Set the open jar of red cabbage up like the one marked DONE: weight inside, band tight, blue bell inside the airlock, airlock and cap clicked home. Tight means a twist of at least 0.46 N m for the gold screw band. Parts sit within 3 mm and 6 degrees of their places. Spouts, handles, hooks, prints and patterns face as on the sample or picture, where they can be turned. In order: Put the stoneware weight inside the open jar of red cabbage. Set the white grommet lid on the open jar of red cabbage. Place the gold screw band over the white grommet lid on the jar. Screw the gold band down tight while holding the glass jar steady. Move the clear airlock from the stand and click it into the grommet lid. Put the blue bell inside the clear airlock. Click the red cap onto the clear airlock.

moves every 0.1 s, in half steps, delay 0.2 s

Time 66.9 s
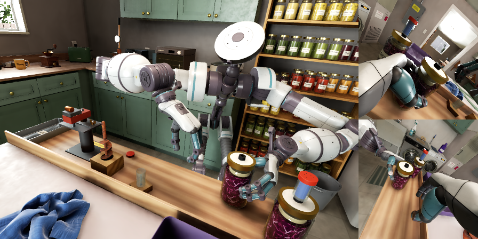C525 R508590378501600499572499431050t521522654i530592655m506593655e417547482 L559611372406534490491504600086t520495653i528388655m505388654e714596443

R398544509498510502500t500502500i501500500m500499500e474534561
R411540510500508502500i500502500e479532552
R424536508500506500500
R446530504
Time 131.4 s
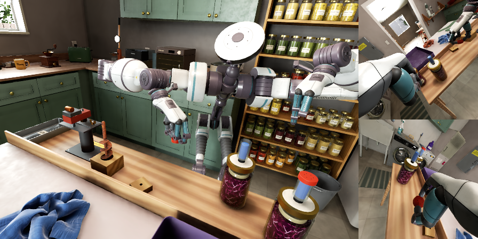C525 R505594401507599491558489419019t525531633i526584635m509555579e407555512 L604560393490599487565516574000t529445600i526441653m508446593e729545459

R582446457496500496500
R584446455494500497500
R584448455e542454419
R584450455496500498500
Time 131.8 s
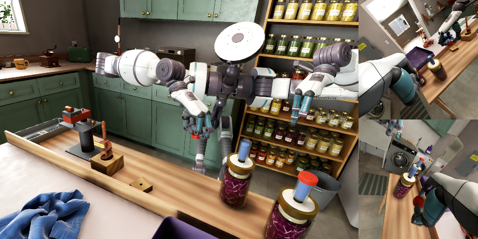C525 R523583391509599489558486420019t525531633i526584635m509555579e413545494 L604560392490599488565516574000t529445600i526441653m508446593e729545459

R584454455496500496500
R584456455
R580462457496500498500e555462432
R572476462496500498500e548474441
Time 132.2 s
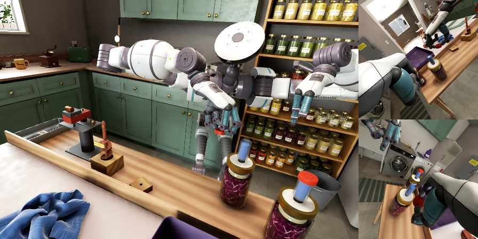C525 R541572382510599486558483420019t525531633i526584635m509555579e423534477 L604560392490599488565516574000t529445600i526441653m508446593e729545459

R559492470e539482454
R536508480498500498500e523494471
R515518490
R504516498498500498500
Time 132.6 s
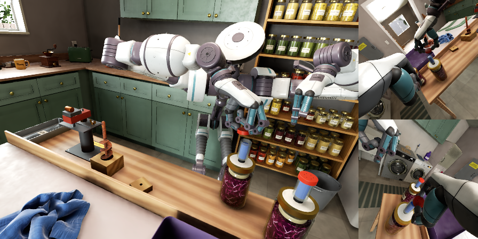C525 R555568374511598485558482420019t525531633i526584635m509555579e434527464 L604561392490599488565516574000t529445600i526441653m508446593e729545459

R500506500
hold
hold
hold
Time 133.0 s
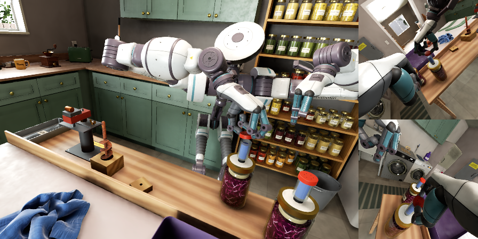C525 R556571374511598484557481420019t525531633i526584635m509555579e435528462 L604560393490599488565516574000t529445600i526441653m508446593e729545459

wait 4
L500498502
hold
hold
hold
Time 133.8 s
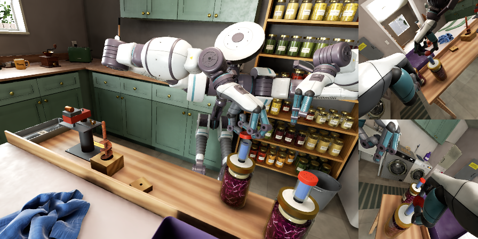C525 R556571374511598484557480421019t525531633i526584635m509555579e435528462 L604560393490599488565516574000t529445600i526441653m508446593e729545459

R500508500t500514494i502486495
R500516498t501518492i503482493
R498518498
R500514500t502519493i504481493
R502510500i503481493
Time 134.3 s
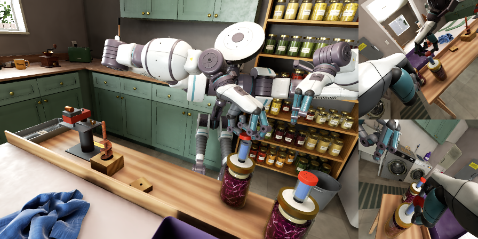C525 R556572373511598484557480421018t524531633i525584635m509555579e435528462 L604560393490599488565516574000t529445600i526441653m508446593e729545459

R504506498
R503504494
R503504494502500502500
R502506496509500507500
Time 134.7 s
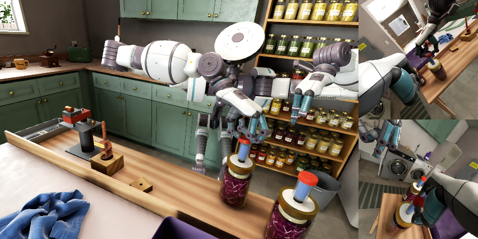C525 R556575373511598484558480421018t524531634i525584635m509555579e435529461 L604560393490599488565516574000t529445600i526441653m508446593e729545459

R502504496517500512500
R504504496520500514500
R504506498517500512500
hold
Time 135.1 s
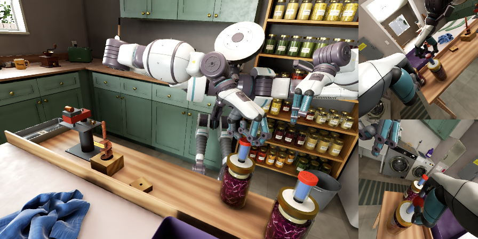C525 R556576372507599490558488420018t524531634i525583635m509555579e438527459 L604560393490599488565516574000t529445600i526441653m508446593e729545459

hold
hold
R500512500t502522490i504480491
R500518500i504479491e499514494
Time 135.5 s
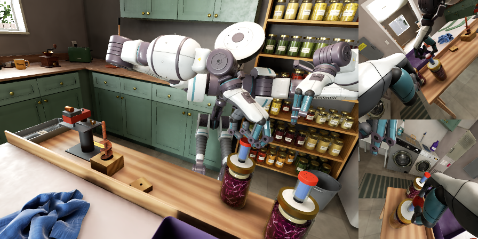C525 R557576372502600498559497419018t524531634i525583635m509555579e442524456 L604560393490599488565516574000t529445600i526441653m508446593e729545459

R500522500
R500526498502500502500
R500528498t502522492i503478490
R500528498
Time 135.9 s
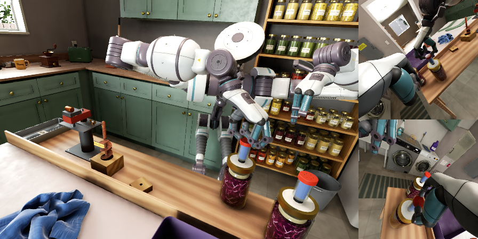C525 R557577373502600498558497419018t524531633i526584635m509555579e442526456 L604560393490599487565516574000t529445600i526441653m508446593e729545459

R500528498
R500528498
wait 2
R500512498
R500496498
R500494498
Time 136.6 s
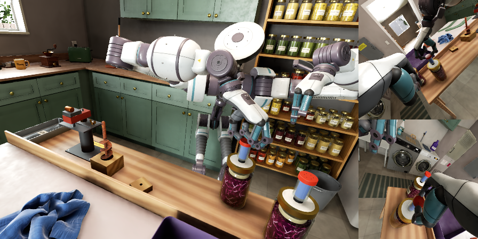C525 R557577373502600498558497419018t524531633i525584635m509555579e442525455 L604560393490599487565516574000t529445600i526441653m508446593e729545459

hold
hold
R500496502t502517493i503484493
R500496500t501506498i501494498
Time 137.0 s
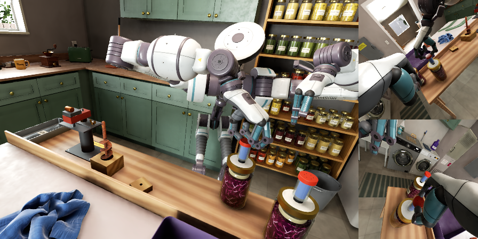C525 R557576372501600499559498419018t524531634i525583635m509555579e442525455 L604560393490599488565516574000t529445600i526441653m508446593e729545459

R500496500t500499500i500499500
Ri500501500
R500498500t500499500
R500494500t500499499i500501499
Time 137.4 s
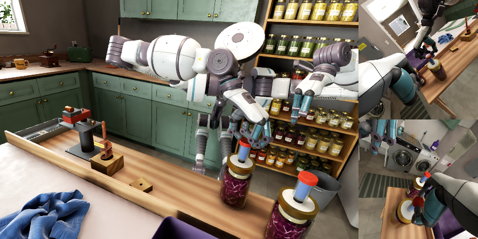C525 R557576372501600498559498419019t524531634i525584636m509555579e442524456 L604560393490599488565516574000t529445600i526441653m508446593e729545459

R500482500t500497500i500502499
R498466502t500493500i499507500m500499504
R493450511t499491505i498510504m500500507
R488440519t496491510i497510509m500500507e490486519
